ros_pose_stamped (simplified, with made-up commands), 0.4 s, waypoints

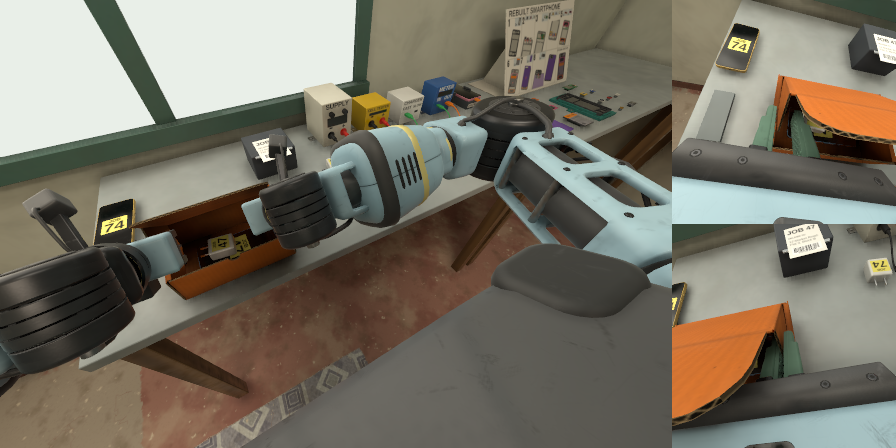R 551 -93 111, 77 0 -64, 1 -100 1, 3. L 532 107 128, 77 -3 -64, -4 -100 -1, 21. Base. Camera 203 -37 447, 56 -31 -77, -48 -88 0
right_pose: {position: {x: 0.5509, y: -0.0925, z: 0.1111}, orientation: {x: 0.906, y: 0.008, z: 0.423, w: 0.003}}
right_gripper: {position: 0.0026}
left_pose: {position: {x: 0.5316, y: 0.1066, z: 0.1281}, orientation: {x: 0.904, y: -0.023, z: 0.427, w: 0.003}}
left_gripper: {position: 0.0206}
base: {forward: 0.0000, left: 0.0000, turn_left: 0.000}

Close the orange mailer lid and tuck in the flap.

right_pose: {position: {x: 0.5510, y: -0.0923, z: 0.1090}, orientation: {x: 0.908, y: 0.010, z: 0.418, w: 0.003}}
right_gripper: {position: 0.0045}
left_pose: {position: {x: 0.5077, y: 0.1356, z: 0.1620}, orientation: {x: 0.881, y: -0.226, z: 0.408, w: 0.074}}
base: {forward: 0.0003, left: -0.0002, turn_left: 0.000}
